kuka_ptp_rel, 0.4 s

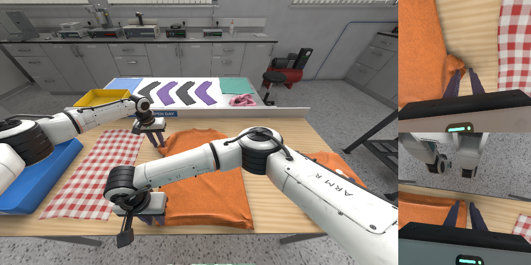R joints 73 -17 -101 84 -101 84 104, 252 147 14, -7 -6 -100, 0 100 -6, 31. L joints 77 29 -92 62 85 -73 -146, 586 206 15, 4 -7 -100, 0 100 -7, 28. Torso joints 380. Base. Head 0 46. Camera 150 -1 551, 70 0 -72, 0 -100 0

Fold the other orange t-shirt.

R: PTP_REL {A1 0.12, A2 -0.21, A3 -0.07, A4 0.03, A5 -0.10, A6 0.14, A7 0.24}
R: GRIP(25.8)
L: PTP_REL {A1 -0.02, A2 0.04, A3 0.08, A4 -0.01, A5 0.08, A6 0.04, A7 -0.11}
L: GRIP(22.6)
